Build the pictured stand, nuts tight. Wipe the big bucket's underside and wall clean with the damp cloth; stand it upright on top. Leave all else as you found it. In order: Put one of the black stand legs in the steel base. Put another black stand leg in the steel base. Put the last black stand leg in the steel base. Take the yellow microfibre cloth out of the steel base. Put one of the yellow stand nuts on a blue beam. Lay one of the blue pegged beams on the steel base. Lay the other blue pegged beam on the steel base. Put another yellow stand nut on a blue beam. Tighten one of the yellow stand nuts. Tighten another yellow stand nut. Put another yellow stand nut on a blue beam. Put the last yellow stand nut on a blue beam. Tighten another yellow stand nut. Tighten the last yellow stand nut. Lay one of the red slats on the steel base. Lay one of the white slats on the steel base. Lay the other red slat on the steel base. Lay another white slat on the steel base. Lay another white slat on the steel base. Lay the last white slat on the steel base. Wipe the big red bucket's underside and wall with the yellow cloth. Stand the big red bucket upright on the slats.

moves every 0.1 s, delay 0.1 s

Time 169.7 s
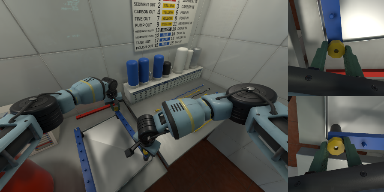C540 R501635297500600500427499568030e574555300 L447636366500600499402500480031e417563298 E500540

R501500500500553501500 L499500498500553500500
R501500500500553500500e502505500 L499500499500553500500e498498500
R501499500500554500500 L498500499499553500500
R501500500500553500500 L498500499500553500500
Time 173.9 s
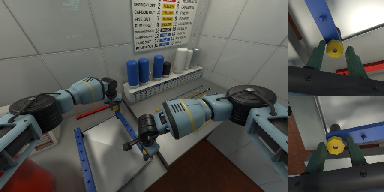C540 R501635298499600501431499573040e574555300 L447636366500600499401500486040e416563298 E500540

R500500500500446500500e498492501 L500500500500447501500e501498501
R500500500500447500500 L500500500500447501500
R500500500500447500500 L500500500500447500500
R500500500500447500500 L500500500500447500500
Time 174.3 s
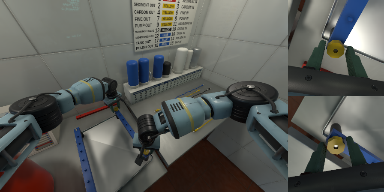C540 R501635297499600501400499500040e573552300 L447636366499600499442499419040e417563298 E500540

R500500500500447500500 L500500500500447500500e500497501
R500500500500447500500 L500500500500447500500
R500500500500447500500e497494500 L500500500500447500500
R500500500500447500500 L500501500500446500500
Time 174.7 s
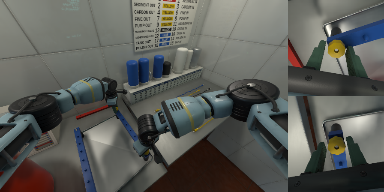C540 R501635297499600500431500428040e572551300 L447636366500600499519499402040e416563298 E500540

R500500500501451500481 L500500500500451500482
R501500500500468500500 L500500499499469500500
R500499500500487500500 L500499500500487500500
hold
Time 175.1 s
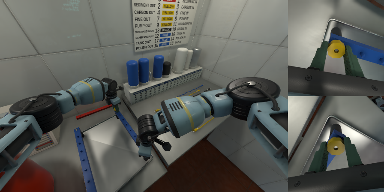C540 R501635297499600500481500402031e572550300 L447636365500600499569499427031e417564298 E500540

hold
hold
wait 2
R501499501500523500500e499498500 L500499501500523500500
R501499501500545500500 L500499501500545500500
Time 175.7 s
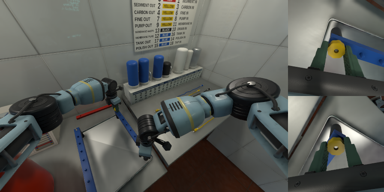C540 R501635297499600500479500402031e572550300 L447636365500600499568499426031e416564298 E500540

R501499500500553500500 L500499501501553500500e500497501
R500499500500553500500 L500499500501553500500
R500499500500553500500 L500499500500553500500
R500499500500554500500 L500499500500553500500
